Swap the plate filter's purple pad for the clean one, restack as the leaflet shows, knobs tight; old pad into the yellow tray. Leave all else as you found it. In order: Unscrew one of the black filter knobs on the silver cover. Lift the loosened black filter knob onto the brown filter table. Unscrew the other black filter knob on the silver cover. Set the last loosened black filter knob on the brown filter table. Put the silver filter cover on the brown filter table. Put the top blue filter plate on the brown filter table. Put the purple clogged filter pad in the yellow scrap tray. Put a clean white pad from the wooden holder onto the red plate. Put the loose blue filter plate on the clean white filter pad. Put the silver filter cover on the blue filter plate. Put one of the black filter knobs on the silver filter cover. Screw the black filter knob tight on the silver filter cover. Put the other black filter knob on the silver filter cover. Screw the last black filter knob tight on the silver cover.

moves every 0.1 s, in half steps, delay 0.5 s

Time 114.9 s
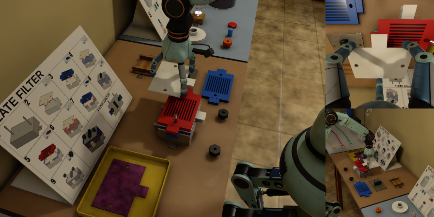C546 R512644418501600501427502432124t500431648i559529648m434537646e578534392

R503510492
hold
hold
hold
R498502499500502500500i492501501m513491503
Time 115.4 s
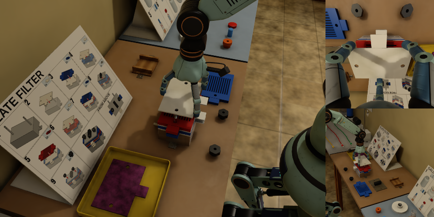C546 R519645400502600501427502432124t500431648i559529648m435537646e586530386

R496506499502504501500
R496508499
R501510498
R500510500
R500508500
R500510500
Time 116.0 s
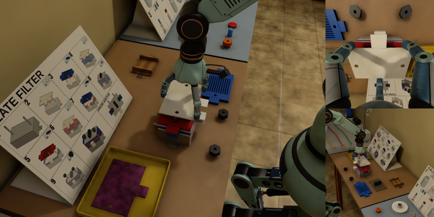C546 R519646400503600500427502432124t500431648i559529648m434537646e585531386

R500510500
R500510500
R500510500
R500510500
R500510500
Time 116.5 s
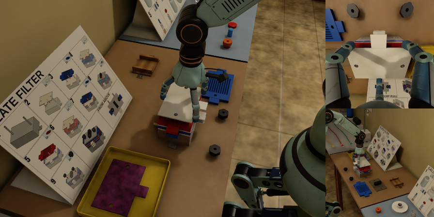C546 R519649399502600501426502433124t500430648i558529648m434537646e584531387

R500510500
R500510500
R500510500
R500510500
R500510500m514490503
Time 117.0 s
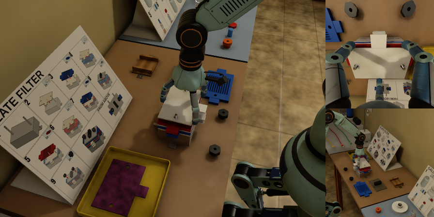C546 R519651399502600501426502433124t500430648i558529648m434537646e582532387

R500510500
R500508500
hold
R500500500
hold
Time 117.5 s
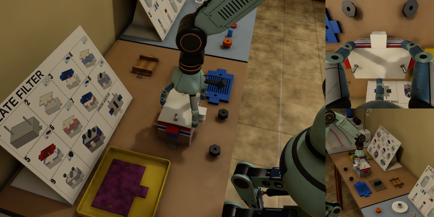C546 R519654399502600501426502433124t500430648i558529648m434537646e580533387

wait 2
R500500500
hold
Rt500502500i496501500m508495502
Rt500501500i499500500m501500500
Rt500498500i502501500m498501500
Rt500496500i504502500m497502500
R500500500t500490500i510507501m495503501
Rt500489499i510509500m497503501
Rt500493499i507508499m500501501
Rt500498499i502505498
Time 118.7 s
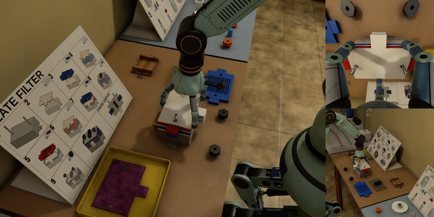C546 R519655399502600501426502433125t500430648i558529648m432537646e579533387

R500492500m502500500
R500472500i501502499
R504452506m500501500
R514434516
R529440536
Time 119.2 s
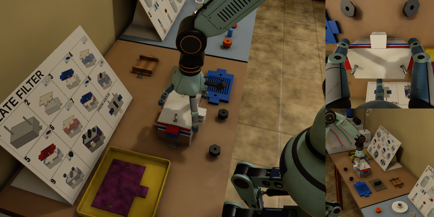C546 R519655399502600501426502433142t500418647i570538648m428541647e579533387

R548470560
R559494577500500500500
R563500580500500500500
R564500581
R566502581
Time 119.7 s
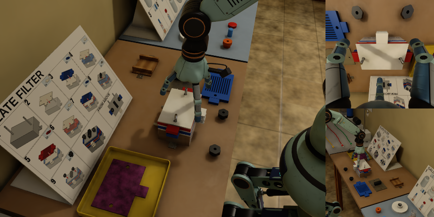C546 R521644402502600501426502433142t500419647i571540647m429541647e586530386

R566502583
R564502581500500500500
R564508581
R560524575
R548546562503498499500
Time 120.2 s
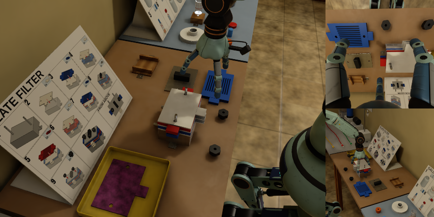C546 R537641423501600500426500433142t500419647i571540647m429541647e595528385

R528572535
R510578514
R503560503
R500538500
R501516498
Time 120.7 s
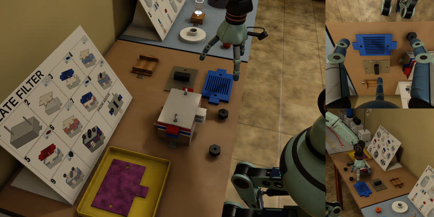C546 R554645444500600499426499433142t500419647i571540647m429541647e594528388

hold
hold
hold
R500520500
R498542499
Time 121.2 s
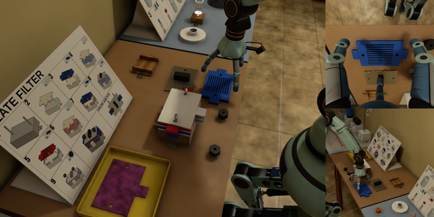C546 R556660447500600500426500432142t500419647i571540647m429541647e587532398

R497548501
R499546502
R500540500
R500532500
R500518500
hold
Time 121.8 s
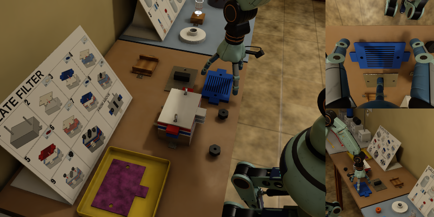C546 R556665447501600500426500432142t500419647i571540647m429541647e585534401

hold
Rt500504500i496498500m504497500
hold
Rt500504500i496498500m504498500
Rt500503500i497498500m499501500
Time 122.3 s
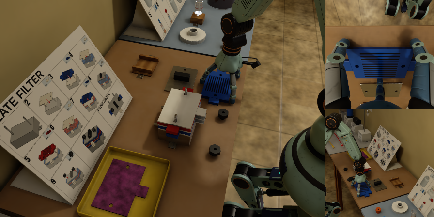C546 R556674447501600500426500432142t500419647i571540647m429541647e580538407

Rt500503500i496498500
Rm498501500
Rt500503500i496498500
Ri496498500
Rt500503500
Rt500497500i496498500
Rt500496499i496498500
Rt500498499i500501500
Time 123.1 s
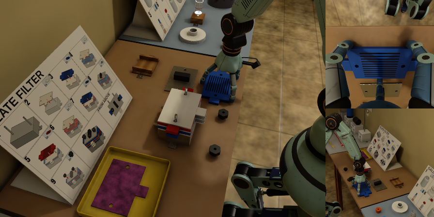C546 R556674447500600500426500432136t500426647i564537647m431540647e580538407

Rt500504500i496498501m505497502
Rt500509502i491495502m511494504
Rt500510502i487493502m514492504
hold
R500502500t500507501m513493503
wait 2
